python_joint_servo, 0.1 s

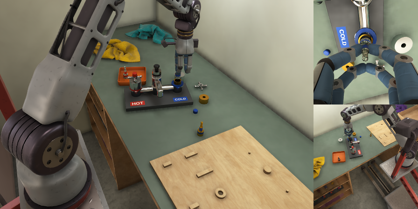R joints -27 39 86 0 55 -41, 847 290 121, -1 0 -100, 36 93 0, 6, tips 19 -11 146, 18 11 146, -18 5 143, -18 -5 143. Torso joints 393. Base. Camera 348 -484 690, 34 69 -64, 90 -44 -1
arm.servo_j([-0.478, 0.688, 1.494, 0.001, 0.967, -0.722])
arm.gripper.move(0.006)
arm.move_thumb(0.019, -0.011, 0.146)
arm.move_index(0.018, 0.011, 0.146)
arm.move_middle(-0.018, 0.005, 0.143)
arm.move_ring(-0.018, -0.005, 0.143)
torso.move(0.393)
base.move(0.000, 0.000, 0.000)

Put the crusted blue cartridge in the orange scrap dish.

arm.servo_j([-0.481, 0.682, 1.490, 0.001, 0.976, -0.718])
arm.gripper.move(0.000)
arm.move_thumb(0.019, 0.009, 0.135)
arm.move_index(0.018, -0.019, 0.129)
arm.move_middle(-0.018, -0.018, 0.129)
arm.move_ring(-0.018, 0.018, 0.130)
